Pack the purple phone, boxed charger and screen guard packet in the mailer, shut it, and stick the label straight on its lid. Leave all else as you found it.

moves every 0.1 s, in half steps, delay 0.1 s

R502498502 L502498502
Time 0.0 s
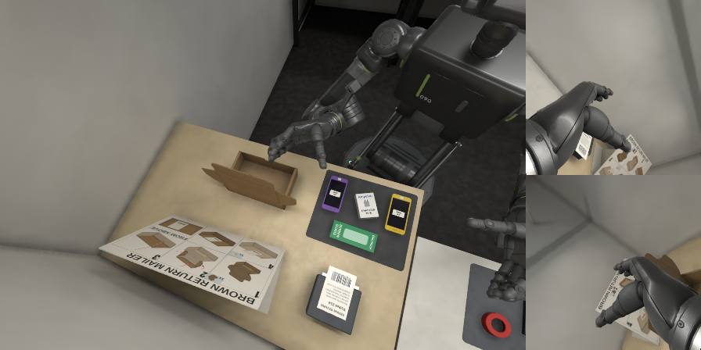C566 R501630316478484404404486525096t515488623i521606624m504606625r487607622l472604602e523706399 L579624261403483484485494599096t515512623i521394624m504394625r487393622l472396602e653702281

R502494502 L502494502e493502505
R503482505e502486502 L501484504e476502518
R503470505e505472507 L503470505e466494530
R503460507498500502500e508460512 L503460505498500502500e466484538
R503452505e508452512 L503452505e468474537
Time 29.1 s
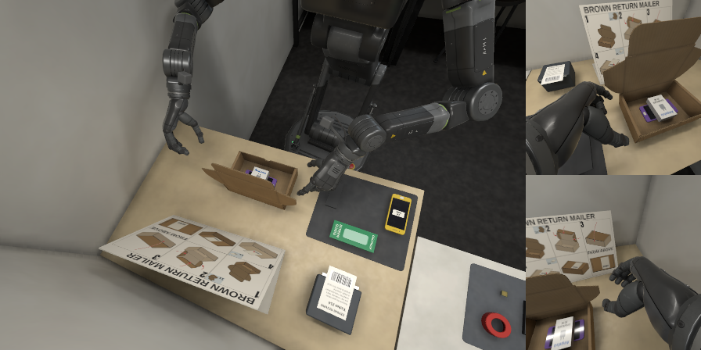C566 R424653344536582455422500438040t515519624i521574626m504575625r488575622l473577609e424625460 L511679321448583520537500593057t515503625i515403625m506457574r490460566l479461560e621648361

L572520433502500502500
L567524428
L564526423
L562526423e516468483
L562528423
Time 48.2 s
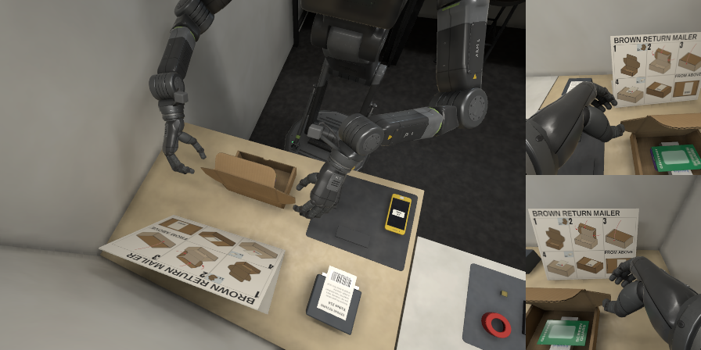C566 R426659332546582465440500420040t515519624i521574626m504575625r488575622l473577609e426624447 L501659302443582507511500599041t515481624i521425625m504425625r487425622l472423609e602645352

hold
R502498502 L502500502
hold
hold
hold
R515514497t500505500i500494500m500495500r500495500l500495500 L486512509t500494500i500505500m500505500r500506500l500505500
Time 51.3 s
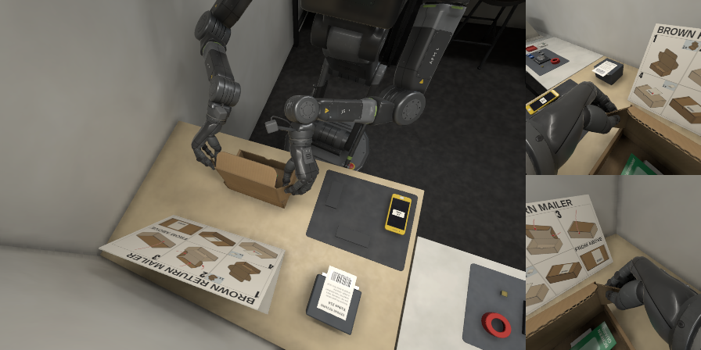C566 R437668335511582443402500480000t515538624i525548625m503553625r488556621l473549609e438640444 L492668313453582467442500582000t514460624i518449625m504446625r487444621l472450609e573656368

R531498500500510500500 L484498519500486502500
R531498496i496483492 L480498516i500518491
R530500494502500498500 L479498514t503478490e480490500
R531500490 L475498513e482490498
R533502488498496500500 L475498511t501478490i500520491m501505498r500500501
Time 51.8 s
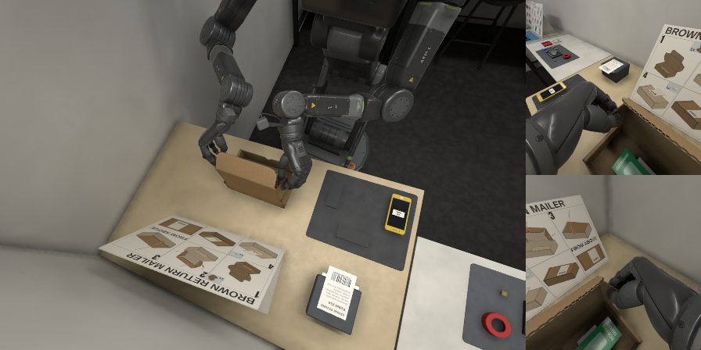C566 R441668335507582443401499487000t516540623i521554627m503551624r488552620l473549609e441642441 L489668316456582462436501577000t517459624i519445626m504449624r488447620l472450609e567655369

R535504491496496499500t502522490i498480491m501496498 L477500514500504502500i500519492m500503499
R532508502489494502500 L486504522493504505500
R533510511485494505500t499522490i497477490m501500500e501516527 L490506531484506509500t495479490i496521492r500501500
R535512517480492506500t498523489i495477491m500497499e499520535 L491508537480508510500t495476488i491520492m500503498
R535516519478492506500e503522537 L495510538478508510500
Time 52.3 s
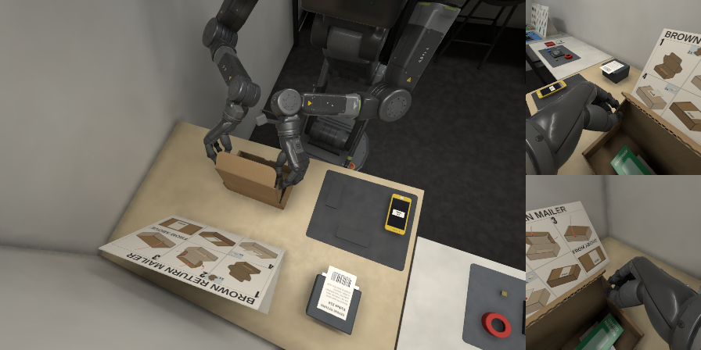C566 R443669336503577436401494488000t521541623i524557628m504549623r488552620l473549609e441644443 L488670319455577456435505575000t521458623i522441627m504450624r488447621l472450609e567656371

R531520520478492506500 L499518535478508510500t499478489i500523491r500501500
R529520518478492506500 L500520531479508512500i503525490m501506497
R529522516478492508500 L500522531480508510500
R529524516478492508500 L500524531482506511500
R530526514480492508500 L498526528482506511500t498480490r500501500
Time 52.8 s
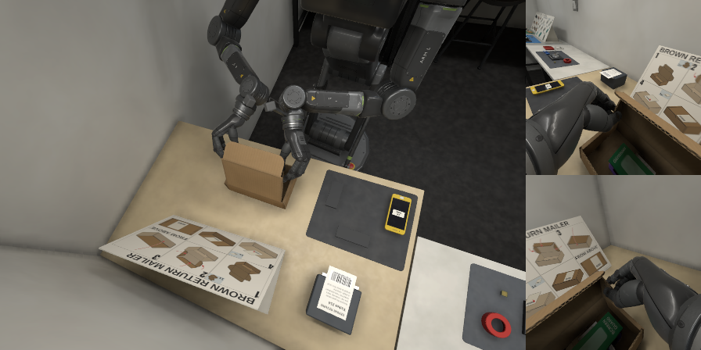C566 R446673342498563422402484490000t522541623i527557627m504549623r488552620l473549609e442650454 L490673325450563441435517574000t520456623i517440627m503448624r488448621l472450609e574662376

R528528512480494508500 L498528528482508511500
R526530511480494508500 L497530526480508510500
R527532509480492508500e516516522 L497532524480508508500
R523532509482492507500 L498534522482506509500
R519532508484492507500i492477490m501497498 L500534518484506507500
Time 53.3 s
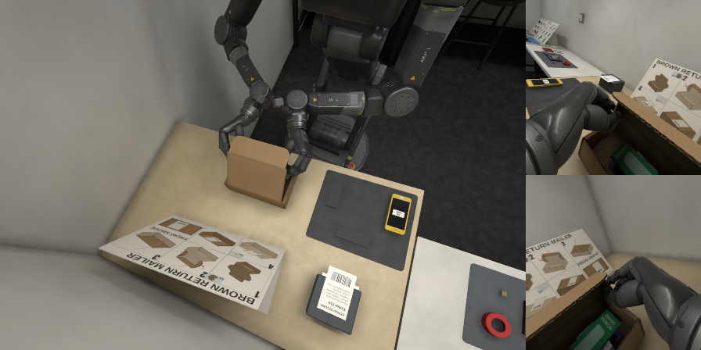C566 R448678347493546412403475494000t522541623i527557627m504549623r488552620l473549609e446655462 L492678329445546430433526570000t520456623i517440627m503448624r488449621l472450609e578665380

R513530507487494506500 L506532513489506506500e514506503
R505530507489494506500 L511528508491508504500
Ri498480492 L505518503495506503500
R502512500
R502508498
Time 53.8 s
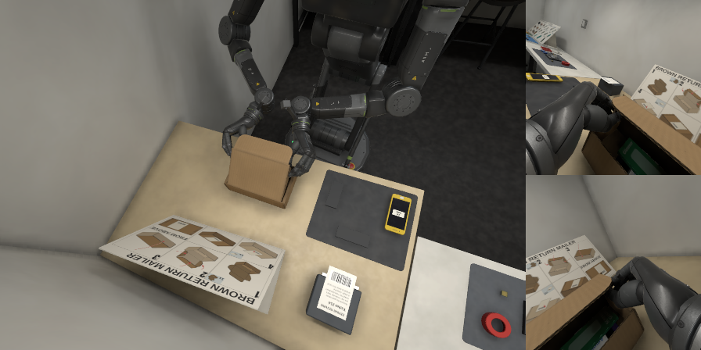C566 R448682349494536407405470495000t520540623i522556627m504549623r488552620l473549609e449658466 L494683332442535426432530567000t519457623i518442627m503449624r488449621l472450609e581667382

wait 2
Rt497518492i497483494m500498499r500501501 Lt498489496i502512496m501502499r500501500
Rt496515494i497485495 Lt500499500i500501500m500501500r500501500
Rt496512495i497487495m500499500r499501501 Lt500501500i499499500m500499500r500499500l500499500
Rt496510496i498489496m500501500 Lt500501500i499499500m500498500r500497500l500498500
Rt496510496i499491497 Lt500502499i499499499m500497499r500496500l500497500
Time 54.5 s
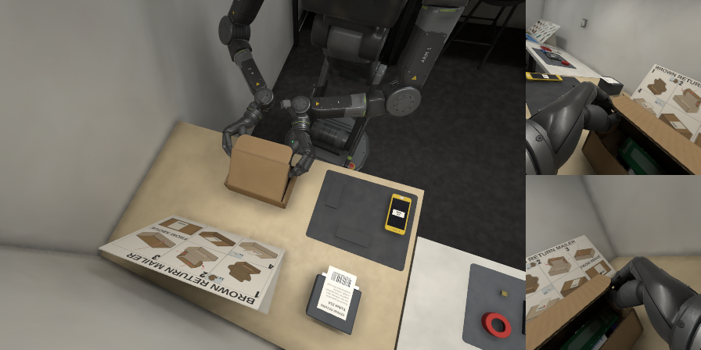C566 R448683349494536407405471495000t520539624i522554627m504549623r488553621l473549609e449658466 L494683332442536427433529568000t520458623i518440627m503448624r488449621l472450609e581667382

Rt497510497i500493498m500502501 Lt500503500i500499499m500497500r500496500l500496500
Rt497509497 Lt498510501i501493499m500490501r500490501l500489500
Ri499494498 Lt497516501i502488498m500486501r500487501l499483500
Rt496508497 Lt497519501i503484497m500482501r500484501l500479500
Lt497520501i503483498m501482501r500483500l500484500
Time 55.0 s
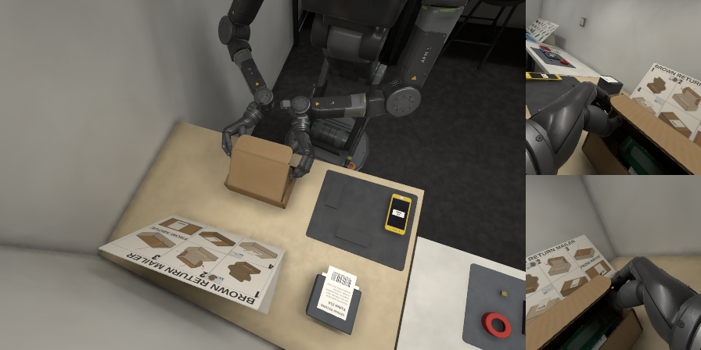C566 R448683350494536407405471495000t520538624i521554627m504550624r487554621l473549609e449658466 L493684332441536428433529569024t518471624i519429625m503434625r488435621l472434610e581667382

Lt498518500i502487500m501483500r500482500l499482500
R505504497 Lt499511500i501494501r500487500l500487500
Ri500495498 Lm500495500
hold
Ll500499499
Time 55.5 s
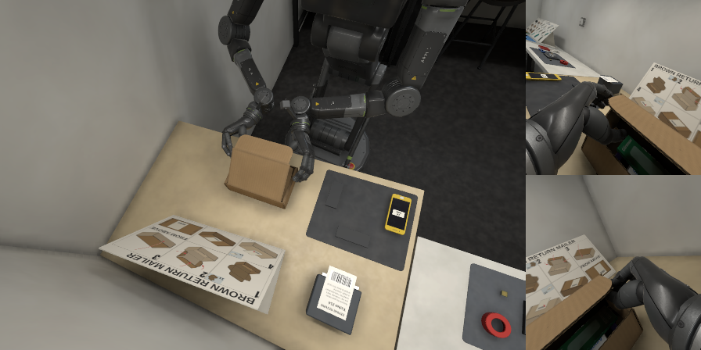C566 R448683349494536407405471495000t519537624i521553626m504550624r487554621l473549609e449658466 L493684332441537428434529569061t515491625i521414625m504415625r488415622l472412610e581667382

Ll500498499
hold
Ll500498499
L505498505
L511498514
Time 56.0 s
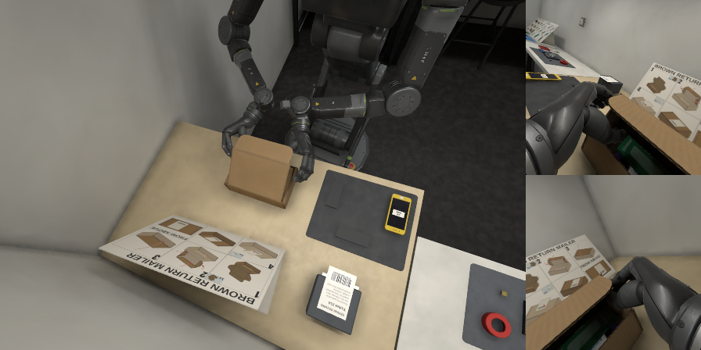C566 R448683349494536407405471495000t519537624i521553626m504550624r487554621l473549609e449658466 L493684332441537428434529569062t515492625i521414625m504415625r488414622l473414610e582667382

L519496526
L527496536500502498500
L543492531505508495500
L559484512512516490500e582496478
L563472490515522485500e594482458
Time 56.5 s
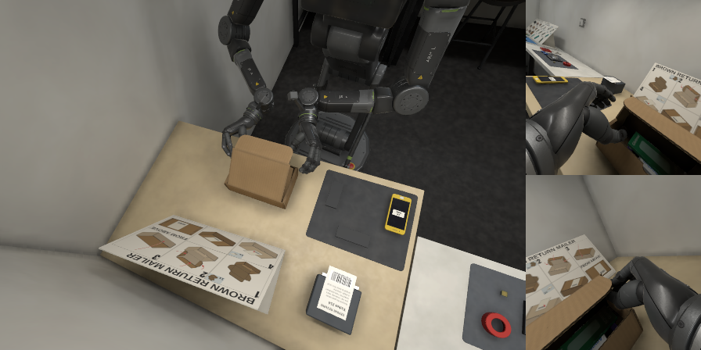C566 R448683349494536407405471495000t519537624i521553626m504550624r487554621l473549609e449658466 L500682339440540431437529572062t515492625i521414625m504415625r488414622l474415610e588668384

L553460478518526481500e587470450
L532444472518528479500e566464446
L505432473518528479500e536460442
L484430476518528479500e507462442
L466438485520528482500e484464446
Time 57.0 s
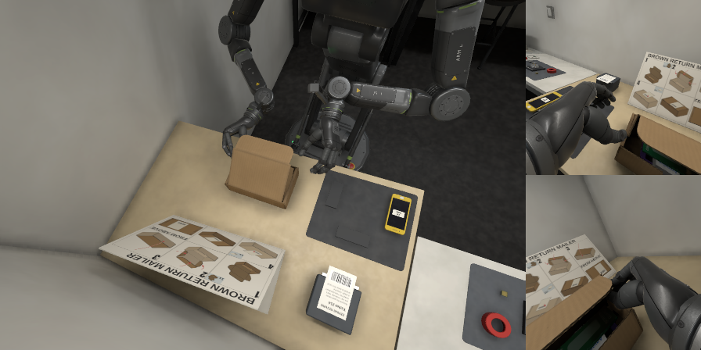C566 R448683349494536407405471495000t519537624i521553626m504550624r487554621l473549609e449658466 L508669334435562457464524590062t515492625i521414625m504415625r488414622l474415610e607659368

L453454499520528482500
L439468510520528480500
L429478519520530480500
L424490522518530479500e432476472
L424500522518528481500e429474478
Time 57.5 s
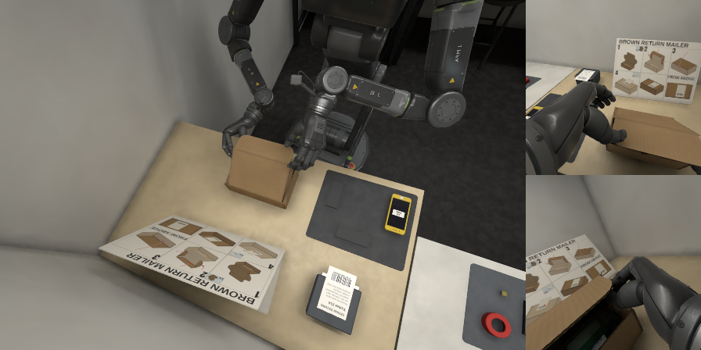C566 R448683349494536407405471495000t519537624i521553626m504550624r487554621l473549609e449658466 L492662337440579486492511599062t515492625i521414625m504415625r488414622l474415610e593653359

L422510521520528482500e428476484
L431518517518524483500e438480492
L449526512513520486500
L472528509501512494500
L491524506487504504500
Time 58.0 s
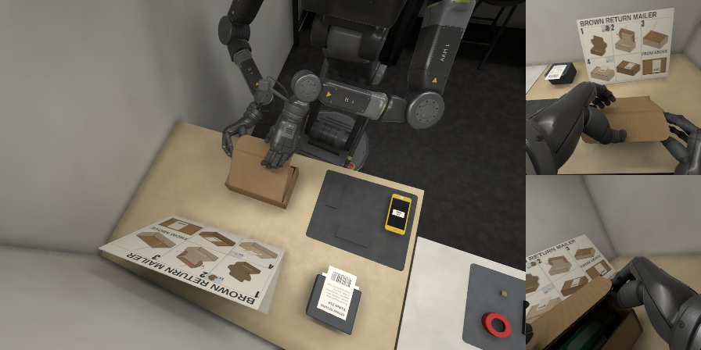C566 R448683349494536407405471495000t519536624i521553626m504550624r487554621l473549609e449658466 L477668342450587506511499599062t515492625i521414625m504415625r488414622l474415610e580649357

L501516504482500507500
hold
hold
L502500500
Lt499500500
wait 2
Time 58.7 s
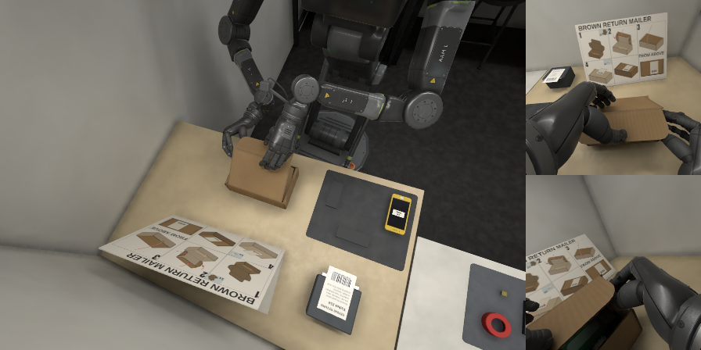C566 R448683349494536407405471494000t519536624i521553626m504550624r487554621l473549609e449658466 L477670343448585500511507599062t516492625i521414625m504415625r488414622l474415610e581650359

L502498498
hold
Lt498500499
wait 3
Rt498505498i500498499
Rt500499500i500501500
Rm500501500r500501500l500501500 Lt500499501
Rt500499500i500502501m500502500r500502500l500502500
Rt499499500i500504501m500503500r500503500l500503500
Rt499498500i500506501m500504500r500504500l500504500
Rt498492500i500511500m500510501r500509500l500511500
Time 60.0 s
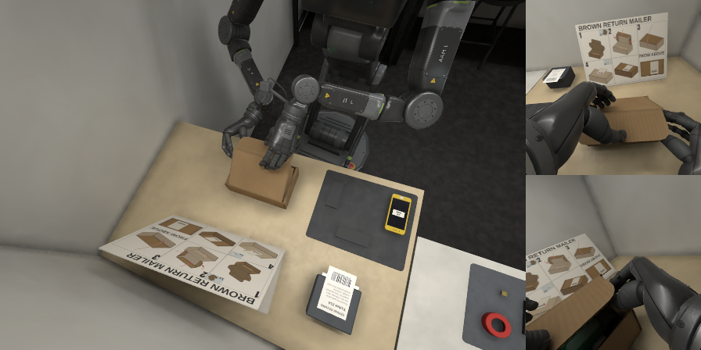C566 R448683349495537407405471494005t519534625i521554627m504553624r487556621l473551609e449658466 L477670342448585500511507599062t514492625i521414625m504415625r488414622l474415610e581650358

Rt497493500i500516499m500510501l500515500
Rt497497500i500511497l500511500
Rt498501500i500503499l500506500
Ri500498500
Ri500497500m500501500 Lt501499500
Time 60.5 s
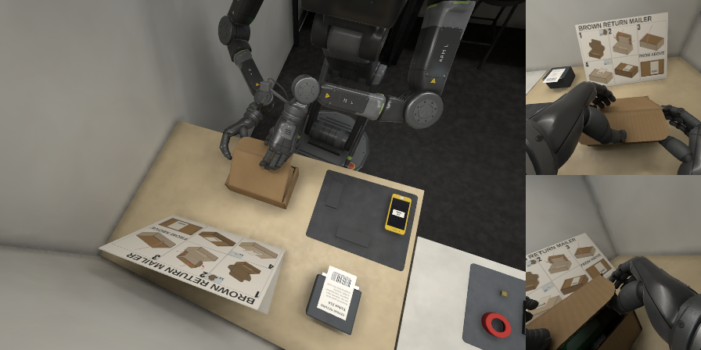C566 R449684349495537407405471494021t516529625i521566626m504563625r487564621l473567609e449658466 L477670342448585500511507599062t515492625i521414625m504415625r488414622l474415610e581650358

hold
hold
R502498509
R504500521
R502500533502498500500
R498498540506496499500
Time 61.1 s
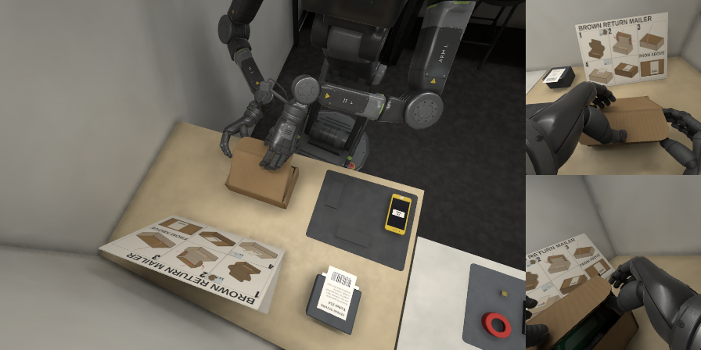C566 R449684353495538407405471493020t515529625i521565625m504564625r487564621l473567609e448657469 L477670342448585500511507599062t515492625i521414625m504415625r488414622l474415610e581650358

R488498538513492498500
R476498530523484498500 Lt499499499
R473494513529480498500 L502498500
R475492501533478498500e444442505
R484496489533478496500e449444488
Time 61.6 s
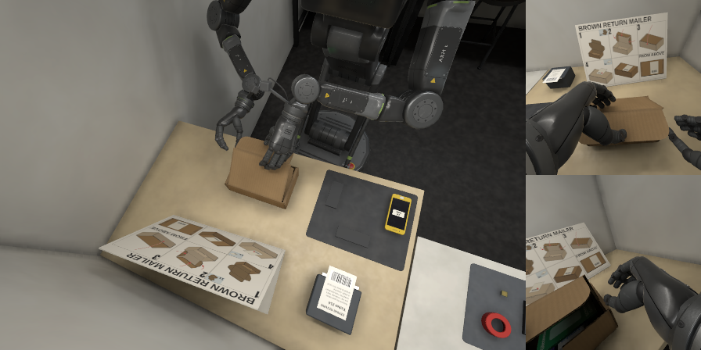C566 R444684359506553415406475478021t515529625i521565625m504564625r487564621l473567609e440650476 L477670343448585500511507599061t515491624i521414625m504415625r488414622l474415610e581650358

R491496476533478496500
R496498467531478496500
R499498463531478498500 Lt499500501
R500498461533478498500
R502498462533478496500
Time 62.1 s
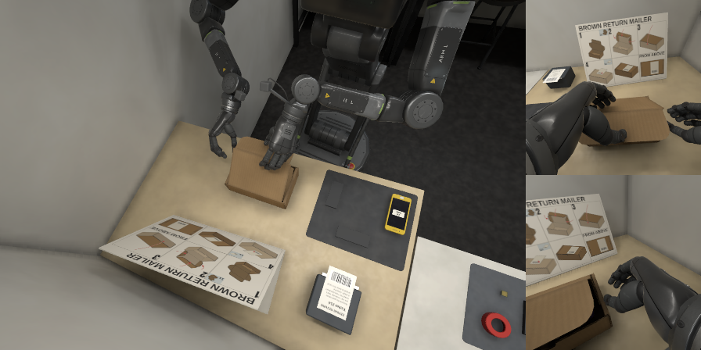C566 R443685352522574436412487454021t515529625i521565625m504564625r487564621l473567609e430638469 L477670342448585500511507599062t515491624i521414625m504415625r488414622l474415610e581651358

R502502468527482497500
R502510480516488499500
R504518491 Lt499500500
R507524497502498500500
R506520499e504506491
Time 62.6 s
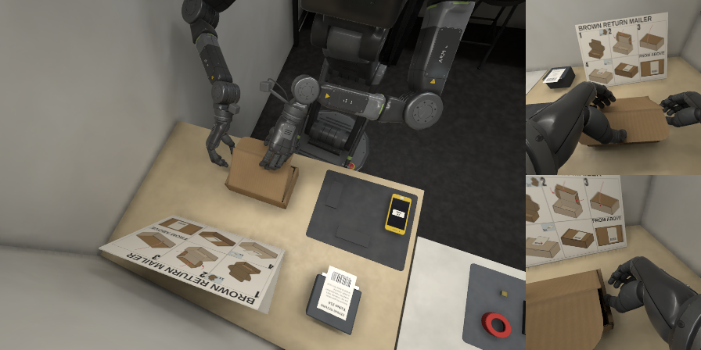C566 R443689347530583452418497443019t516530624i521565625m504564625r487564621l473567609e428632458 L477670342448585500511507599062t515491625i521414625m504415625r488414622l474415610e581651358

R506514499t499499500
hold
hold
Rt497497501
Rt497497501 L502500498498500502500
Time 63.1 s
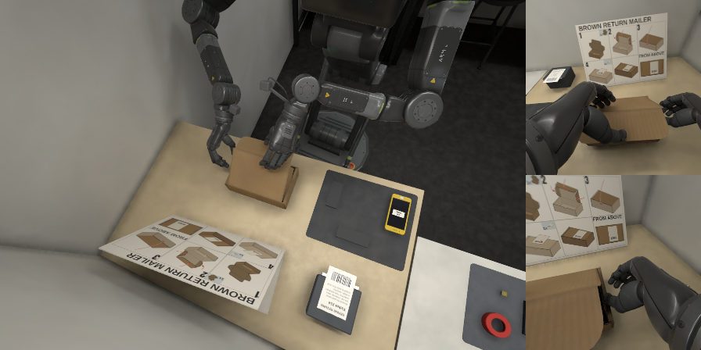C566 R443689347530582452418497443018t516531624i521565625m504564625r487564621l473567609e428632457 L477670343448585500511507599062t515492625i521414625m504415625r488414622l474415610e581651358

Rt497496501 L502506498487500506500t500500499
Rt497496501 L504512499473498511500
L504518499469498512500e520516514
Rt496495501 L505520497471498513500t499499500e518514514
L501520494474500509500
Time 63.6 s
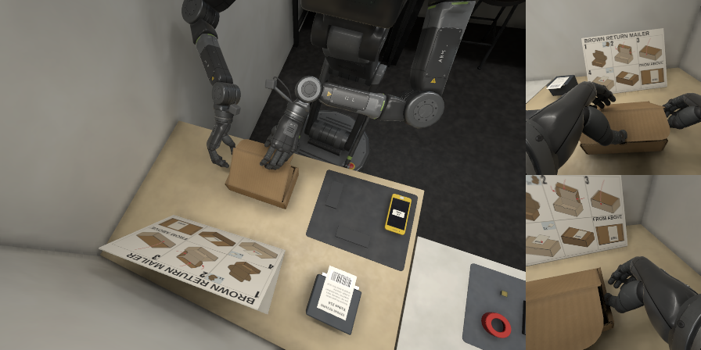C566 R443689347530583452418497443018t516531624i521565625m504564625r487564621l473567609e428631457 L477671342442580485509525596063t516493624i521414625m504415625r488414622l474415610e584653360

L501522494478500508500
L499522494482500507500t498498500
Rt496494501 L500522492487500506500t498497500
L498518489489500504500t497496501
L498520487491500502500
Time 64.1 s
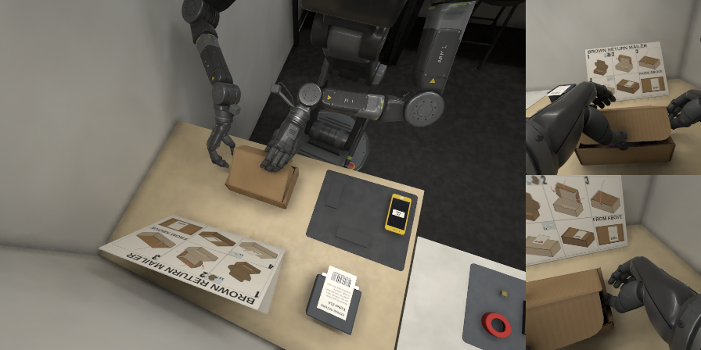C566 R443689347530582452418497443019t516531624i521565625m504564625r487564621l473567609e428631457 L476676341437573473508540591064t516494624i521414625m504415625r488414622l474414610e586656363

L498520487
Rt496493501 L498520487t498496500
Rt495493502 L498518487t498498500i500502500r500502500l499497499
L498520487t500495500i500504500m500502500r500506500l499503499
Rt495493502 L500520492498498502500t500493500i500505500l499495499
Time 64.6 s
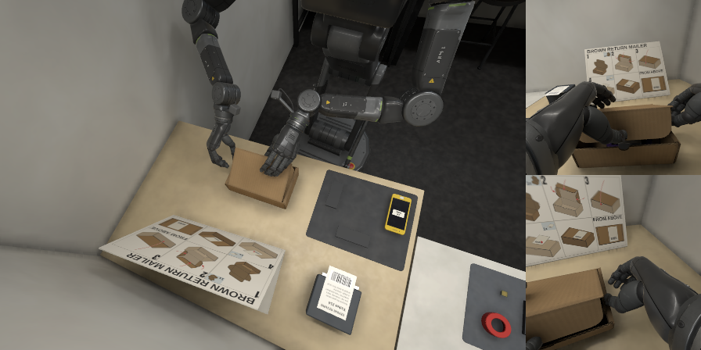C566 R443689347530582452418497443019t515530624i521565625m504564625r487564621l473567609e428631457 L476680339437572471508543590063t515493625i521415625m504415625r488415622l474414610e587657364

Rt495492501 L501520494l499496499
L502520498507498497500t500494500i500501500r500501500l499498500e498500500
L504518501515498495500t500496500i500499500l500499500e497496493
Rt495491501 L504518501524500491500t500498500i500498500m500499500r499500500
L504520499531500488500t500498500r499500500
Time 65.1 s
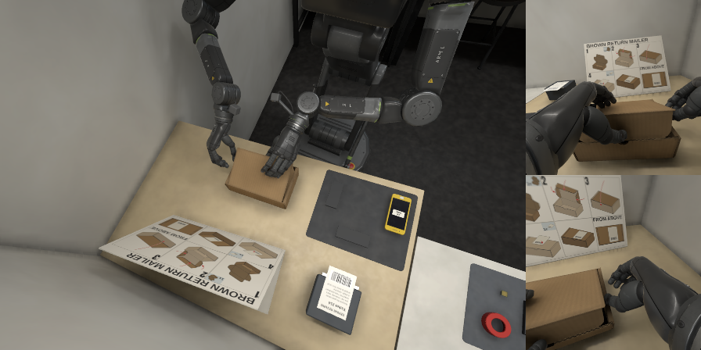C566 R443689347530582452418497443019t515530624i521565625m504564625r487564621l473567609e428632457 L476684340439575476508536593059t515492625i521418625m504416625r489415621l473411609e586657364

L502518498535500487500t500498500i500501500m500501500
Rt495491501 L502518498535500487500i500498500m500499500r498500500
L501514496533500488500t500501500i500497500r498501500l500501500
L501508494527500489500r498502501
R506512501 L501484494510500492500l499501500e487482485
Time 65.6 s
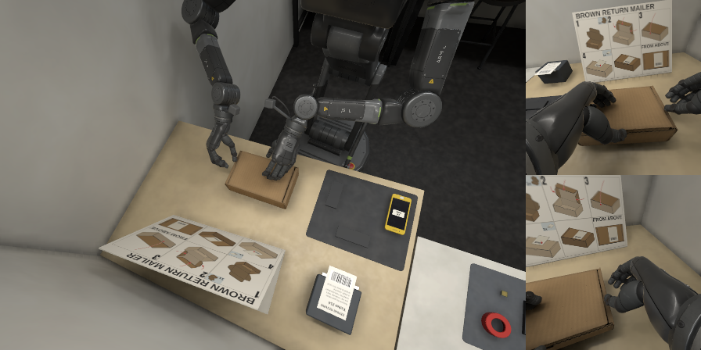C566 R443689346530582452418497443020t515530624i521565625m504564625r487564621l473567609e427631457 L476687341447585496511511599060t515491625i521416625m504415625r489412621l473413610e584655362

R506506501 L499454494493500493500r498503501l500501500e483478482
R508482502 L495434493485500495500r499501500l499497499e481478482
R508458502 L497434495483500495500r500500499e481480484
R504458501t499496500 L498456498
R502476502t503505499 L502480500r501499500
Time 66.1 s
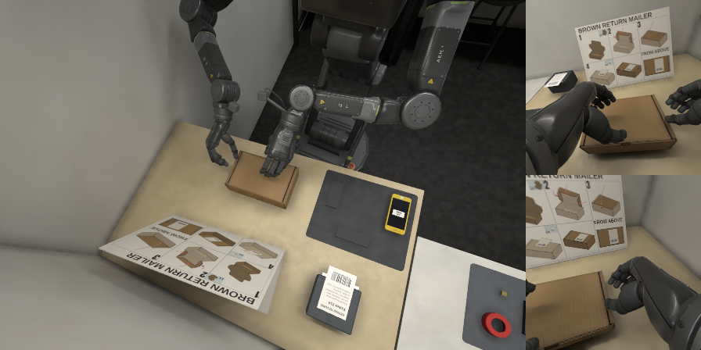C566 R443683346530583452418497443027t511522625i521565625m504564625r487564621l473567609e426629458 L476675339452587490511518598061t515492625i521415625m504415625r487415621l474416611e580649358

Rt504507499
hold
hold
Lt500501500i500499501
Lt500505500i500496501m500496500r500507499l499497499
Lt500512500i501488501m501489501r500527489l501515499
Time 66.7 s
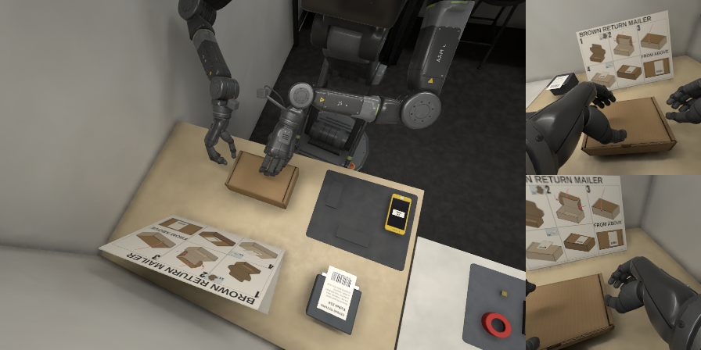C566 R443683347530583452418497443021t514529624i521565625m504564625r487564621l473567609e426628458 L476675339452587490511518598062t515492625i521414626m504415625r488414622l474416611e580649358

Lt500516499i502483499m502484500r502543466l505540484
Lt501511500i502488499m502484500r502535451l506544460
Lt500507499r502515460l503524453
Lt500505499i501497499l500503470
Ll500498491
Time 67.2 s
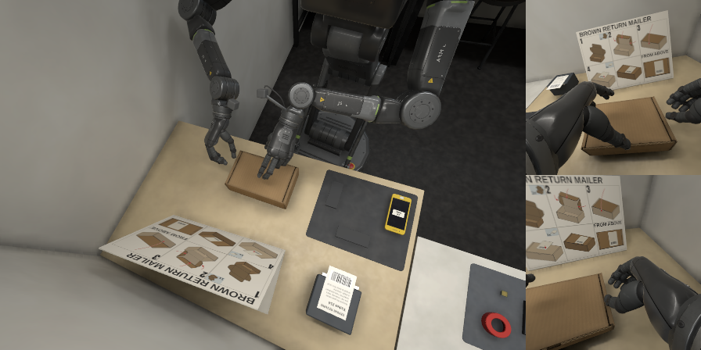C566 R443683347530583452418497443021t514529624i521565625m504564625r487564621l473567609e426629458 L476675339452587490511518598096t515509624i523397625m506395626r490460573l479463573e580649358

Lr500500498l501500498
R501496494502494498500 L517498485494500499500t500493501i500505500m500505499l500500497
R497494483503482495500 L543500456484500497500t500489501i500511500m500510499
R493490474505472495500 L564502433479500494500t500486501i500510500m500511500e560488475
R493488472505470495500 L572502427477500493500t500488500i500506498m500513500e566482474
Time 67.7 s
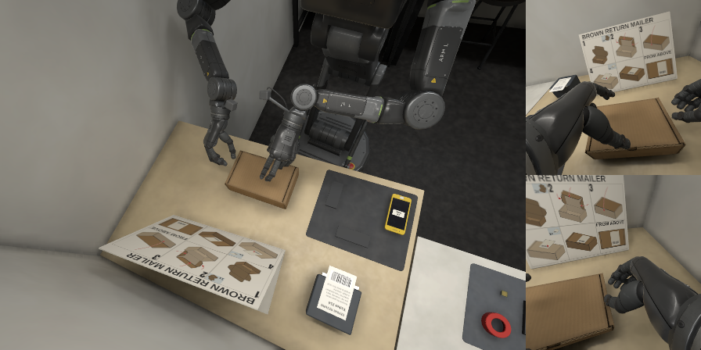C566 R443682345536583456423500436021t514529624i521565625m504564625r487564621l473567609e425625455 L481675333454587484512524596084t515503624i523406627m506402625r490460566l478461560e587648355

R493486472505468493500 L572500427477500493500t500488500i500507499m500512500e565482478
R493486474504468493500 L572500427475500493500t500487500i500512500m500512500e566482485
R489486475503470495500 L571500429477500493500t500487500i500513500m500512500e564482488
R489486473505470495500e506480458 L571500429477500493500t500489500i500512500m500512500e563480490
R494488478503476495500 L571502429477500493500t500491500i500512500m500512500e559480491
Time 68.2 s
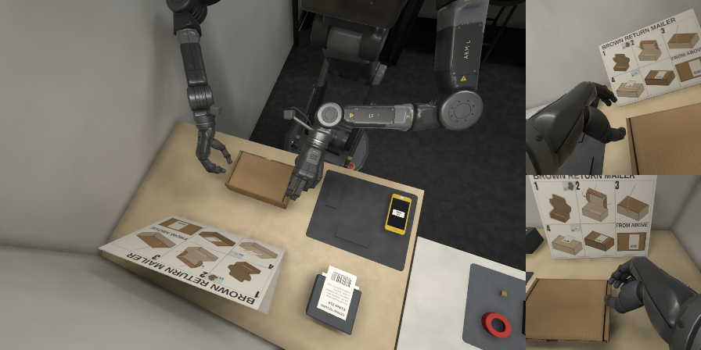C566 R441680338549582470441506419021t514529624i521565625m504564625r487564621l473567609e423616447 L497676315459585467514541590050t515485625i523419625m506419625r490460566l478461560e601644351

L571504429475500493500t500501500i500501500m500501500e556480495
R502496500 L570504426475500493500t500495499i500503500m500502499r500500498l501500498
L563508427477500493500t500498500i500504500m500503500r500500499l501500500
L560514424477500493500t500496500i500505500r500500501
L554520421477500493500i500501500m500501500r500500501e520494502
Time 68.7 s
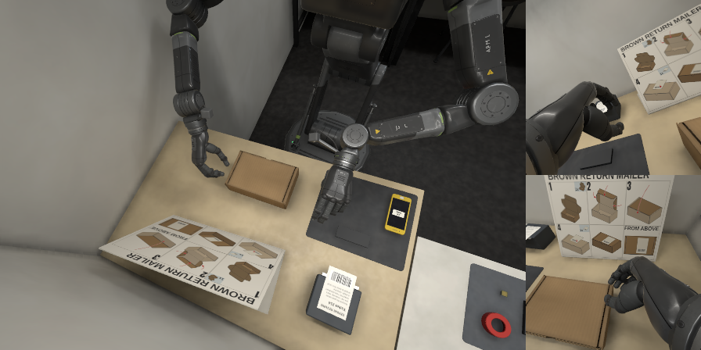C566 R440679336554581477450508414021t514529624i521565625m504564625r487564621l473567609e425616444 L515677295464579450517558580032t515477624i524429625m506429625r490460565l479461559e614640351

R502498500 L549528420477500491500t500493499i500503499m500503499r500500498l500500498e506498501
L543534419475500491500t500499500i500501500m500501500r500500499l500500499e491506502
L539536418475500493500t500496499i500503500m500503500r500500499l500500499e477512502
L537538418477500493500t500503501i500499501m500499501r500500501l500500501
L529530436483500495500i500499500
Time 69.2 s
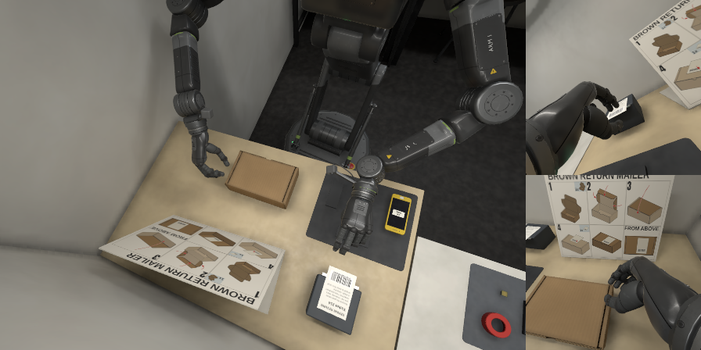C566 R440679336554581477450508414021t514529624i521565625m504564625r487564621l473567609e425616444 L528685270470568433523573564023t515472624i524433625m506433625r490460565l479461559e613641351

L514514468490500498500r500500501
hold
hold
hold
hold
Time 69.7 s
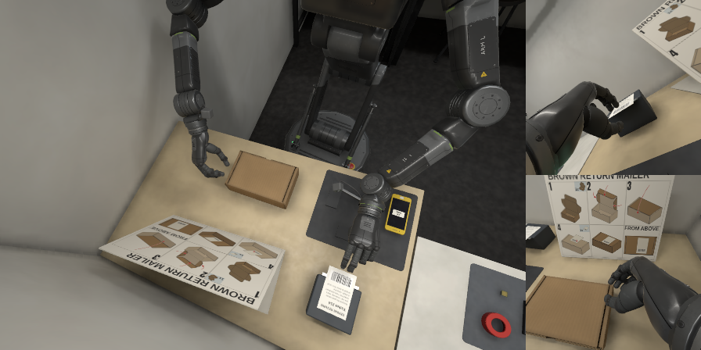C566 R440679336554581477450508414021t514529624i521565625m504564625r487564621l473567609e425616444 L531689264471564429524577560028t515475625i524432625m506432626r490460566l478461559e611642351

hold
L500496502
hold
L500494502
hold
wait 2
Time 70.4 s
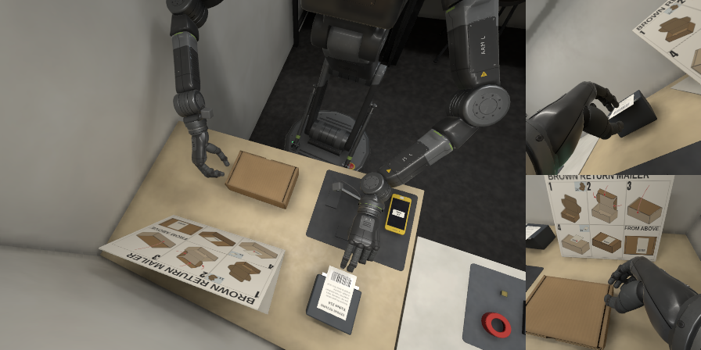C566 R440679336554581477450508414021t514529624i521565625m504564625r487564621l473567609e425616444 L531688264471564429524577560028t515475625i524432625m506432626r490460566l478461559e611642351

Rt505502500i500504501m500501501
Rt527513497i501523501m499514504r500506502l500501500
Rt546532485i503550493m499546503r499523503l496511500
Rt544548469i505561480m500565492r497551496l491529495
Rt520555458i504551472m501566476r496562483l489543485
Rt495545464i503527481m501539478r497551476l491541478
